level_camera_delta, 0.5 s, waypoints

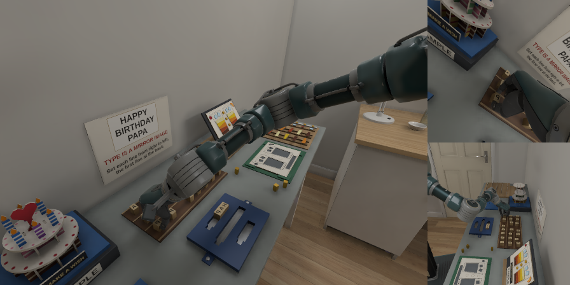R -142 455 370, 0 100 0, -87 0 49, 8, tips 15 31 124, 15 64 125, 7 44 72, -10 40 64, -21 39 58. Base. Camera 1284, 0 49 87, 100 -1 0

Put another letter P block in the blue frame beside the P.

R502475500500500500492t501510497i502490497m500500494r500500496l500500495
